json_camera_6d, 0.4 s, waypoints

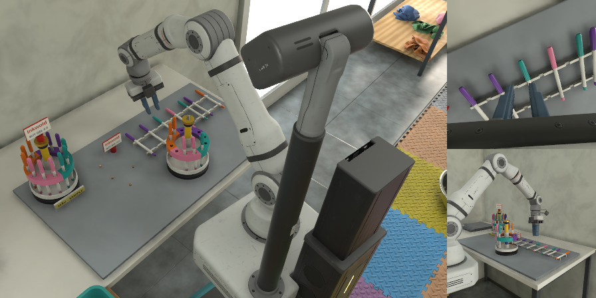R -239 -138 1453, 15 68 71, 84 -47 28, 22. Base. Camera 1033, 6 -71 -70
{"arm": {"position": [-0.239, -0.138, 1.453], "rotation": [-0.527, -0.557, 0.642, 0.837, -0.472, 0.277], "gripper": 0.022}, "base": [0.000, 0.000, 0.000]}

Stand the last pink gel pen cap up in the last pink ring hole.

{"arm": {"position": [-0.198, -0.162, 1.529], "rotation": [-0.702, -0.106, 0.704, 0.647, -0.506, 0.570], "gripper": 0.022}, "base": [0.000, 0.000, 0.000]}
